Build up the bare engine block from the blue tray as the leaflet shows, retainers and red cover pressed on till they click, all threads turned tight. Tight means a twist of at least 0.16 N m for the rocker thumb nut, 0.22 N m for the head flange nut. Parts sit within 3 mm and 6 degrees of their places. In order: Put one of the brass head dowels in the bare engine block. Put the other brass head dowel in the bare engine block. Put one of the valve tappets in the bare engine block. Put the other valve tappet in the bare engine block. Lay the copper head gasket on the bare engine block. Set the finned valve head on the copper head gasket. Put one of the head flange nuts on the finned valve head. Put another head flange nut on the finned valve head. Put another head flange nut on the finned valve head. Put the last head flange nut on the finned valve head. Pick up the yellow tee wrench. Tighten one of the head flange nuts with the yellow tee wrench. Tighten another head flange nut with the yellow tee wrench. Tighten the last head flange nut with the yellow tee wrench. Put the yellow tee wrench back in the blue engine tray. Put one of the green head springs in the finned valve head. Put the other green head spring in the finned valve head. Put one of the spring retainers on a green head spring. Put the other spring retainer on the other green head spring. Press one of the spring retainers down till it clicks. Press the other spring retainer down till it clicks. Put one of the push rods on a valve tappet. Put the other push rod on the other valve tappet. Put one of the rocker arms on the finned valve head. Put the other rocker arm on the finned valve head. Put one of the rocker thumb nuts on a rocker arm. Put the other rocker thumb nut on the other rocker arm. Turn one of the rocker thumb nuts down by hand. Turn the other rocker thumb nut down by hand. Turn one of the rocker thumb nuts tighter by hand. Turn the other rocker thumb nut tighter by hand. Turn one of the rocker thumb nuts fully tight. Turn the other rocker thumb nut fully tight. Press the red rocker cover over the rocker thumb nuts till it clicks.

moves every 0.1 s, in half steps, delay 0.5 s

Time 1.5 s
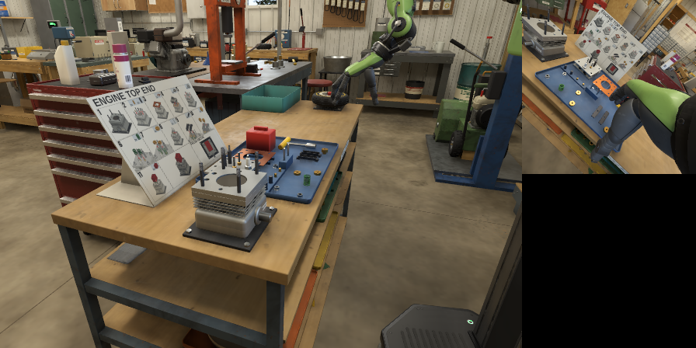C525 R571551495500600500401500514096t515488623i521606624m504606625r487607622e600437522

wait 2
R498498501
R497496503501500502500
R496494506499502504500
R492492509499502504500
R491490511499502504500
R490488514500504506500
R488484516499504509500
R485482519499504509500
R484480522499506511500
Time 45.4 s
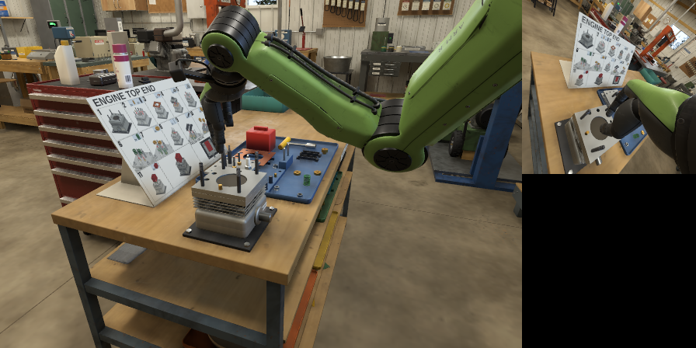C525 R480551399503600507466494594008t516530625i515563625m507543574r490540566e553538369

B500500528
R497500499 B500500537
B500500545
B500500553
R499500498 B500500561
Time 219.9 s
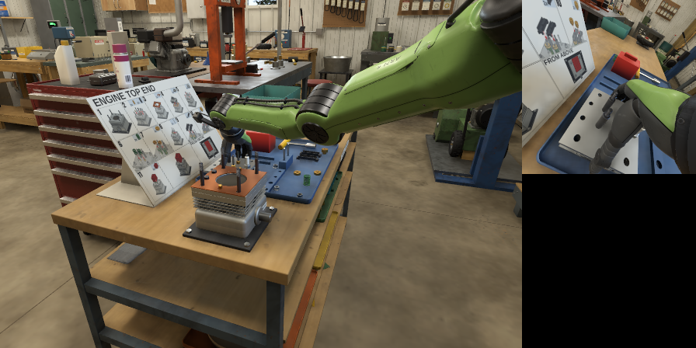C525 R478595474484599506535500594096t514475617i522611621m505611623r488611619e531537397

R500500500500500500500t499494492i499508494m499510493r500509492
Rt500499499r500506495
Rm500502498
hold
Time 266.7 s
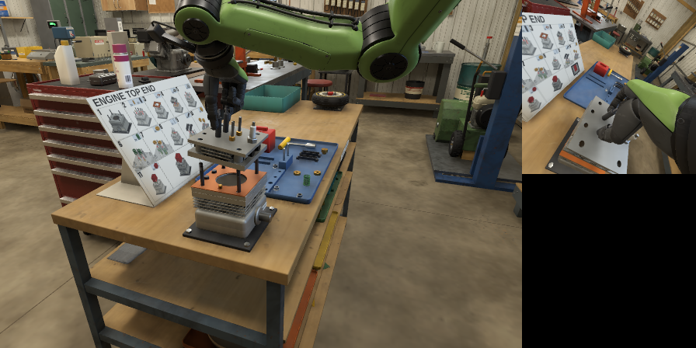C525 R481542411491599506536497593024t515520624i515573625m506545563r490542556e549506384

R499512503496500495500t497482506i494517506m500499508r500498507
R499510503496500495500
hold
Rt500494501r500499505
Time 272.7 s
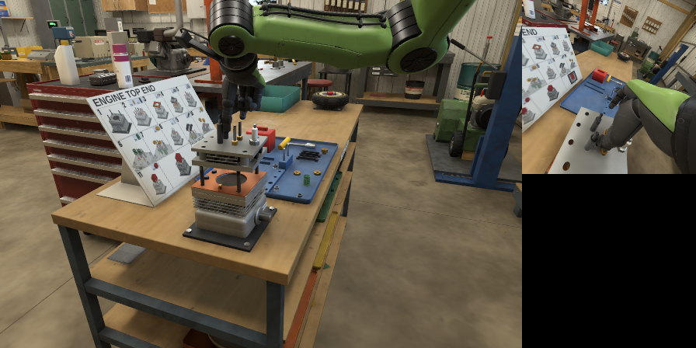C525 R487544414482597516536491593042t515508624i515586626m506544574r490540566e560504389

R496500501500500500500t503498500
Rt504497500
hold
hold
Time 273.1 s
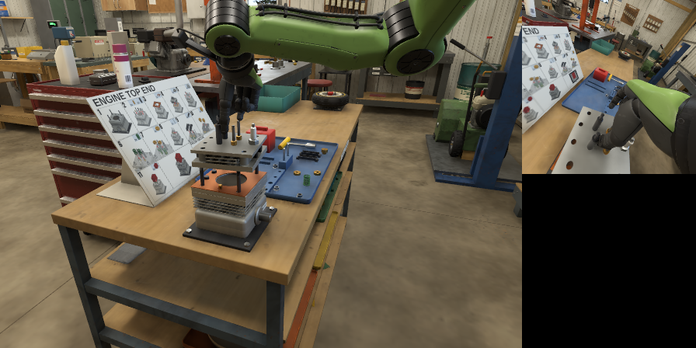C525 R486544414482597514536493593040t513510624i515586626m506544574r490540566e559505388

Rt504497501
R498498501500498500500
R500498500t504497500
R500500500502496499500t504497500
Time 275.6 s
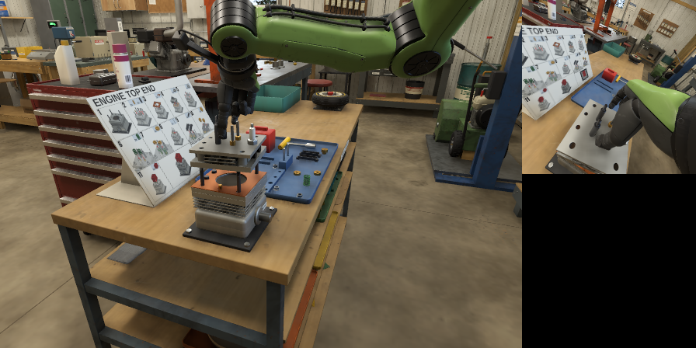C525 R484545410481598510524494597041t515509625i515586626m506544574r490540566e561505387

hold
hold
Rt500502500i500498500
Rt500511500i500490500
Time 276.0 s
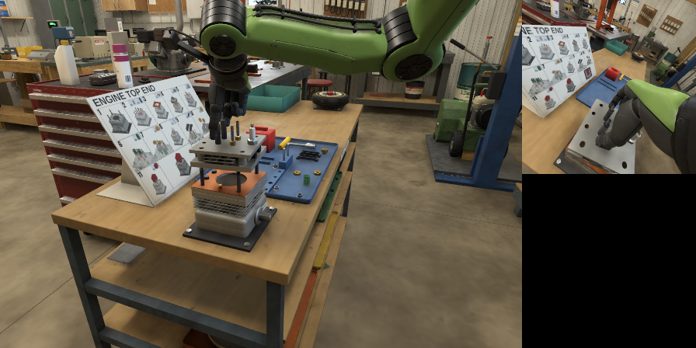C525 R480546409480598508523497597041t515509624i515586626m506544574r490540566e558507386

Ri500489500
Rt500510500i500489500
Rt500508500
Rt500506499i501490498m500500499r500500499
Rt501517496i502480495m500500497r500500497
Rt502526492i503471491
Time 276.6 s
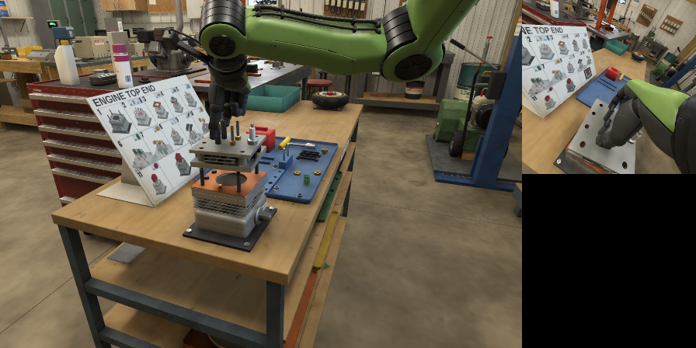C525 R480546409480598508523497597036t515512625i515582626m506544574r490540566e558507386

Rm500500497r500500497
Rt503529492i505470491m500500497r500500497
Ri505470491m500500497r500500497
Rm500500497r500500497
hold
Rm500500497r500501497
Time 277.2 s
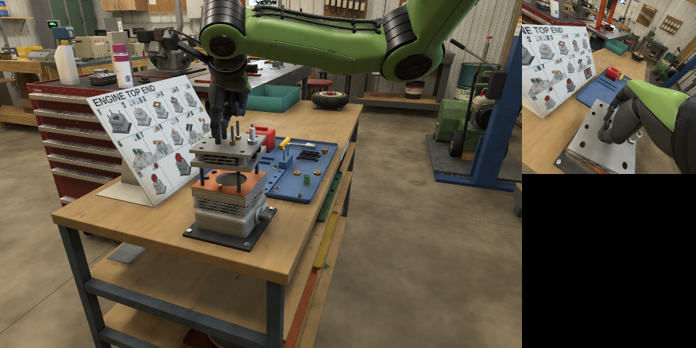C525 R480546409480598508523497597025t515519624i514574625m506544571r490540564e558507386

hold
Rm500500497r500501498
hold
Rm500501498r500501499
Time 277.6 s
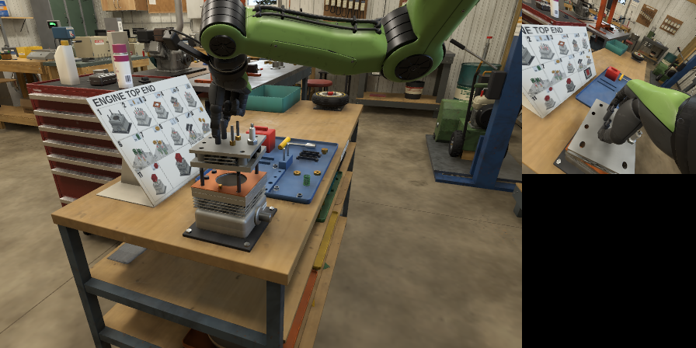C525 R480546409480598508523497597025t515519624i515574625m506544568r490540560e558507386

hold
hold
R500498500500504500500
R501498502500506500500
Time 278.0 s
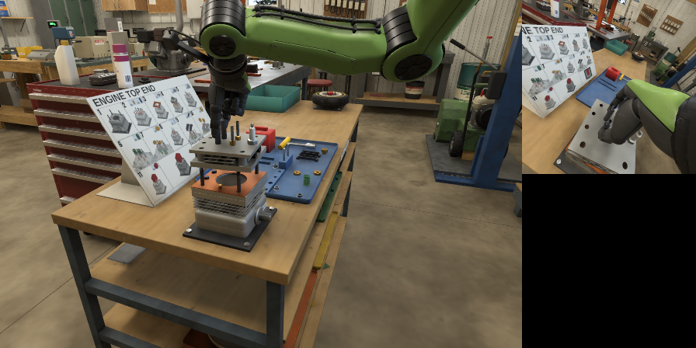C525 R480546409480598508523497597025t515519624i515574625m506544563r490542557e558507386

R499498504500508500500
R498498507500508500500
R498498507500508500500
R500498506500508500500t504527493i504473492r500501499
R500498506500508500500t503518496i502482496m500500499
R500498506500508500500t503520496i502481496
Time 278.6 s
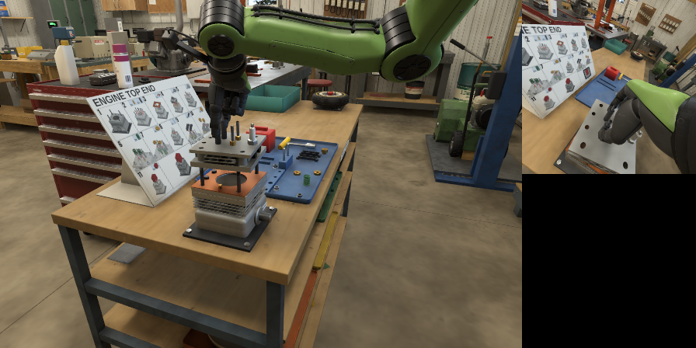C525 R480546409480598508525497597025t515519624i515573625m506545563r490542556e557507386

Rt503519496i501482496
Rt503516497i501485497
Rt503519496i501482496
Rt503522496i502479495m500500501
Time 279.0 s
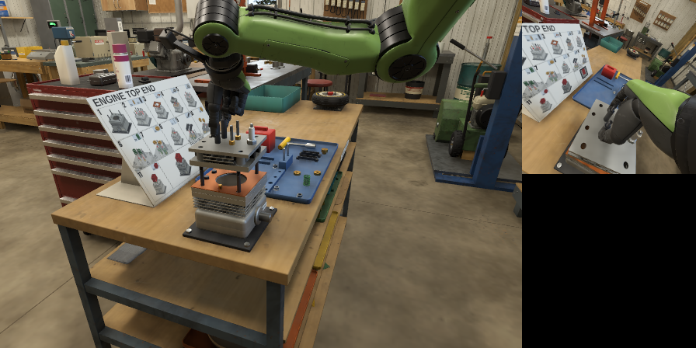C525 R480546411481598508530498595025t514519624i515573625m506545563r490543556e556507385

Rt504525494i503476493
Rt505527493i504474492
R500500500t505530492i505471491
Ri504472491
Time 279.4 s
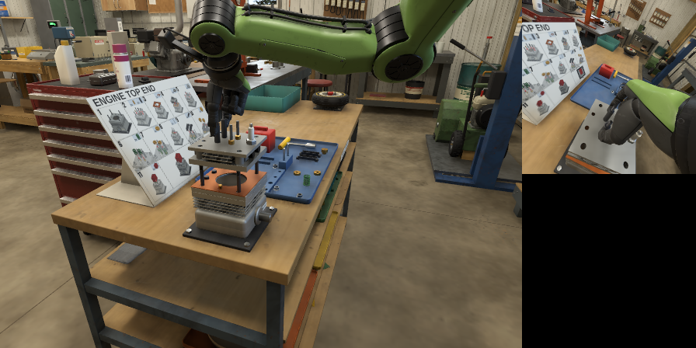C525 R480546411481598509534498594026t514518624i515573626m506545562r490543555e555507385

R500498500
R500496500t503528493i502474493
Rt504529492i503473492
R502496499t505530491i504472491
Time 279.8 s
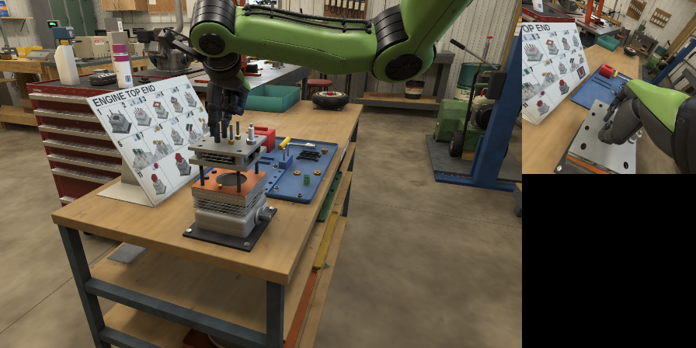C525 R480546411481598509533498594025t515518624i515573625m506545563r490543555e555507385

hold
R502496499500502500500
hold
R499496498500504500500
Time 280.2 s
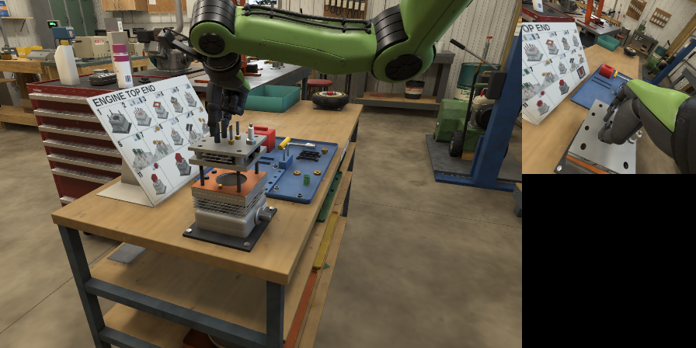C525 R480546411481598509533498594026t514518624i515573626m506545563r490543555e555507385

hold
R497492499501502502500
hold
hold
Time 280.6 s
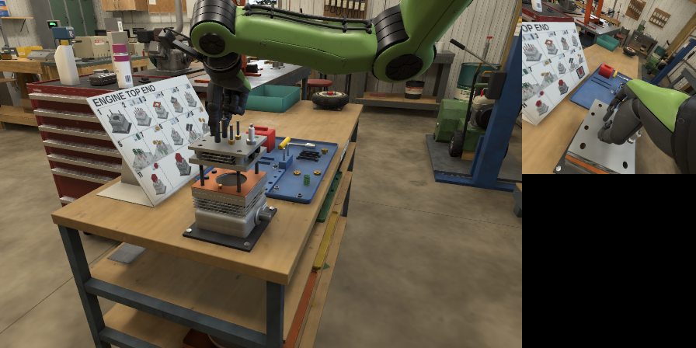C525 R480546411481598509534498594025t515519624i516573626m506545563r490543555e555507385

hold
hold
R497498497500498500500
R497502497
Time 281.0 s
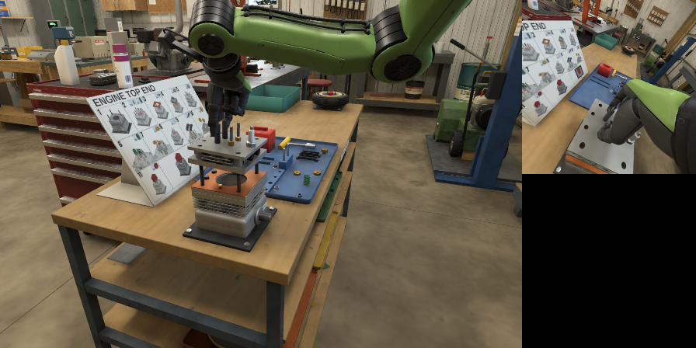C525 R480546412481598509536498593025t516519624i516573626m506545563r490543555e554507385

R497504497498498501500
R497506497
hold
hold
hold
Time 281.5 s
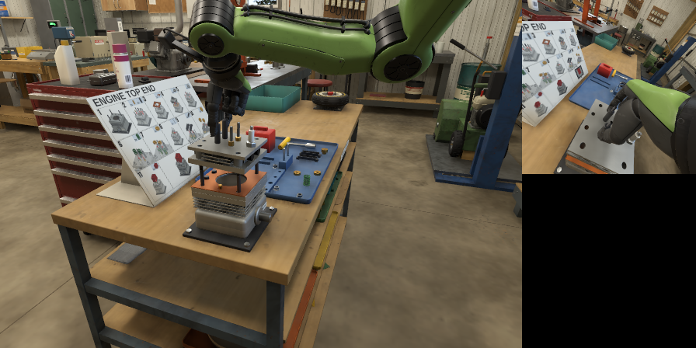C525 R480546412481598509536498593025t516519624i516573626m506545563r490543555e554507385

R499498496
R499512496e498516501
R499526496e498532501
R499530496t503526493i502475492e498538501
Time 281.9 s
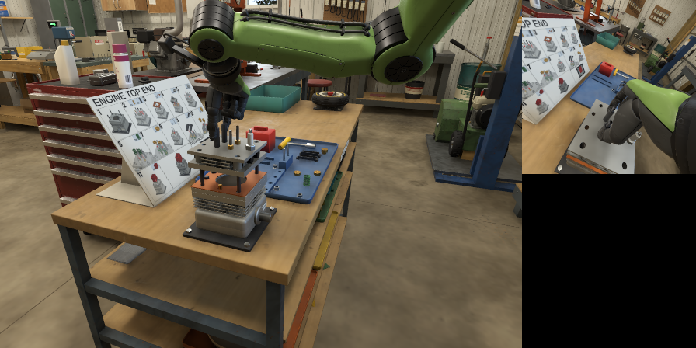C525 R480548412481598508535499594025t516519624i516573626m506545563r490543555e554507384

R497518497t503528493i502473492e498526501
Rt503529492i503471491
hold
Rt497510497i502487495
R509504495t496501501i500500501
